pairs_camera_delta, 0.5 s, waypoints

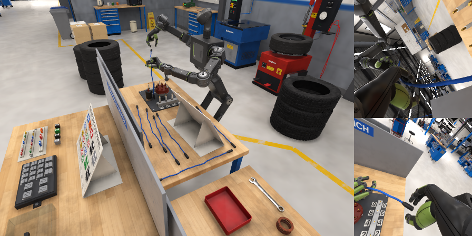R -209 -631 1668, 4 86 51, -100 6 -2, 30, tips 15 24 124, 24 69 125, 6 69 125, -10 40 66, -21 39 60. L -243 -442 1578, -99 -6 13, -13 70 -70, 26, tips 14 -26 124, 23 -67 126, 6 -67 125, -10 -41 66, -21 -40 59. Base. Camera 1708, 0 -81 -59

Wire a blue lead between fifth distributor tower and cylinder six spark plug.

R: position x=+0 y=+3 z=+2 rotation rx=-0.1 ry=+0.0 rz=-0.1 grip=-1 thumb thumb_x=+0 thumb_y=+0 thumb_z=+0 index index_x=+0 index_y=+0 index_z=+0 middle middle_x=+0 middle_y=+0 middle_z=+0 ring ring_x=+0 ring_y=+0 ring_z=+0 little little_x=+0 little_y=+0 little_z=+0 | L: position x=+0 y=+0 z=+0 grip=+1 thumb thumb_x=+0 thumb_y=+0 thumb_z=+0 index index_x=+0 index_y=+0 index_z=+0 middle middle_x=+0 middle_y=-1 middle_z=+0 ring ring_x=+0 ring_y=+0 ring_z=+0 little little_x=+1 little_y=+0 little_z=+0 | base forward=+0 left=+0 turn_left=+0.0
